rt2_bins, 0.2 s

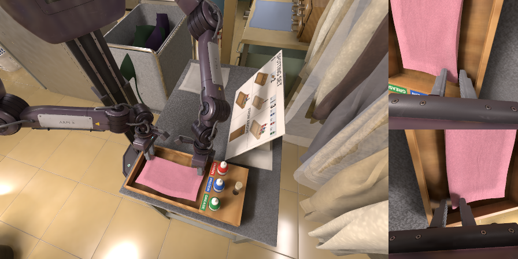R 302 -63 33, 13 -23 -97, 48 -84 26, 22. L 498 48 32, 13 -23 -96, -48 83 -26, 22. Base. Camera 699 -119 701, -45 34 -83, 67 74 -6

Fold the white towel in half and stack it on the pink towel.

0 125 127 127 134 130 128 203 129 129 128 134 132 128 204 128 128 128
